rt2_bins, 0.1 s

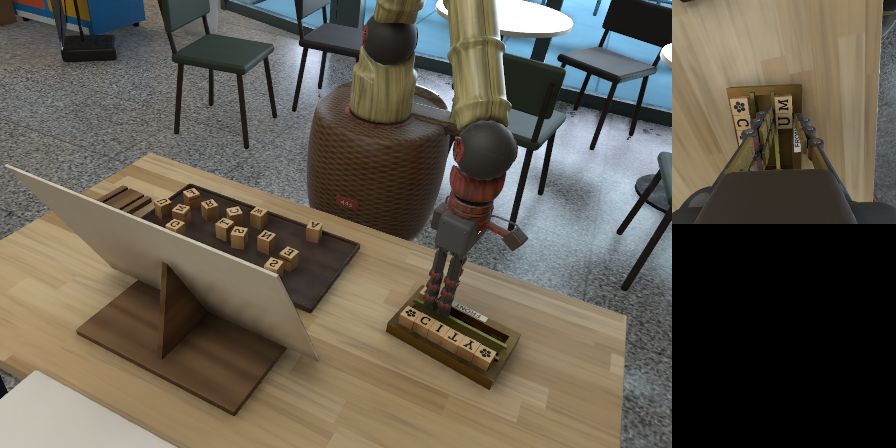R 567 333 51, 0 -1 -100, -98 19 0, 34. Base. Camera 1265 405 668, -75 -30 -59, -42 90 7

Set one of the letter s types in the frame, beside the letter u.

0 128 126 134 128 128 130 183 128 128 128
